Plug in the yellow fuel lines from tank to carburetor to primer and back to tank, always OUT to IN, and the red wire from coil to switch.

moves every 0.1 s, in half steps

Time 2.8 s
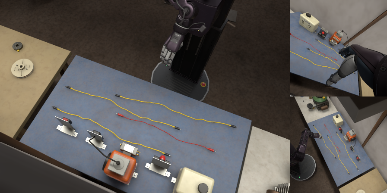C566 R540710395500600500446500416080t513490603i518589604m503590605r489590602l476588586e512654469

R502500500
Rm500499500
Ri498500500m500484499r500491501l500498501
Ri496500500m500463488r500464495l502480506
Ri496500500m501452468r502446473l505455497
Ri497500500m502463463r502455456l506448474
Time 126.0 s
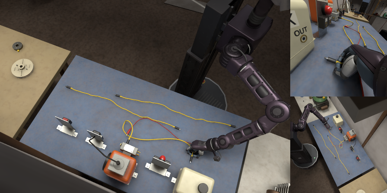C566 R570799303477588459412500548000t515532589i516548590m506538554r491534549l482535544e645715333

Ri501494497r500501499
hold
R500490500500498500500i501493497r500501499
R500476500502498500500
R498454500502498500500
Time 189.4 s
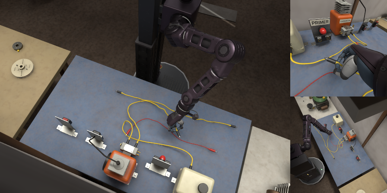C566 R548774328526588461404519478000t515529591i516545592m506537555r492535549l482534545e589679379

R490502467505532488500t501505498i501494497m500500499r499501499l500501499
R488508465503534488500t500504498i500495498
R488514465501534486500t500505498i500495497
R490516467501532486500t500506497i500494496
R490516467501532486500t501505498i501495497m500500499r500501499
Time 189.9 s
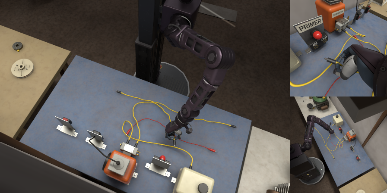C566 R545777318524586456405531509000t514529591i516545592m506537554r491536548l482535544e578679372

R490516467499532486500t501506497i501494496
R488516469499532488500t501507497i501493496l500500499
R490514473499528490500t501506497i501494497r500500499
R493512476497522490500t501507497m500501499
R493508484498516492500t501506498
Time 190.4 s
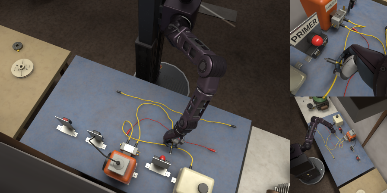C566 R542781309521583449414541532000t514529591i516545592m506538553r491536547l482535543e571684366

R495504490498512494500t501504498i501496498
R498502496m500499501r500500501l501500501
Rm500499502
hold
hold
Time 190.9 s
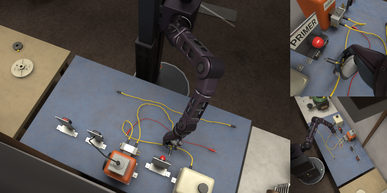C566 R542782308520583448416542535000t515529591i516545592m506537554r491536548l482535544e570685365

R498502498506504498500
R498506494512510497500
R496508494514512495500
R496508492514512495500
R493508490510508495500
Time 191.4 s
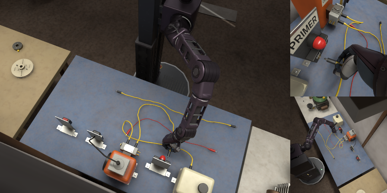C566 R541784306519587455422541546000t515529591i516545592m506537555r491536548l482535544e566689362

R493506486506506498500
R493502488
R496500492
R498498496
R498498496
